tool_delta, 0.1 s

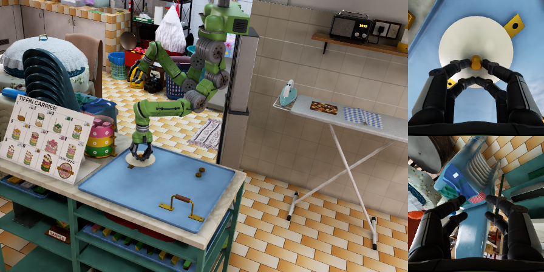R -362 769 2188, -52 85 8, 40 33 -86, 35, tips 18 -26 147, 18 25 146, -18 25 146, -18 -26 146. L -199 914 1490, 0 100 0, 92 -1 38, 18, tips 18 17 146, 18 -17 146, -18 -6 143, -18 5 142. Base. Camera 1761, 5 46 89, 99 -11 0

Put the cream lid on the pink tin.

R500500500500500500501t500500500i500500500m500500500r500500500 L498496477501500502485t500483493i500523490m500511495r500488494 B500500500
